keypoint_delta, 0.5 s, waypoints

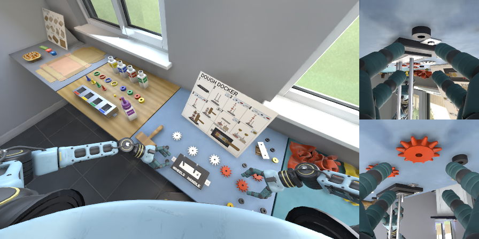R 319 647 82, -64 77 -2, 4 0 -100, 57, tips 19 -37 131, 19 37 131, -19 36 131, -19 -37 131. L -73 658 198, 76 64 -7, 8 1 100, 32, tips 19 25 131, 19 -23 131, -19 -24 131, -19 24 131. Base. Camera 703, 0 83 57, 100 0 0

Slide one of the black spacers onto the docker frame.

R500500500t500500500i500500500m500500500r500500500 L497535501521469505521470496i500500500m500500500r500500500 B500500500
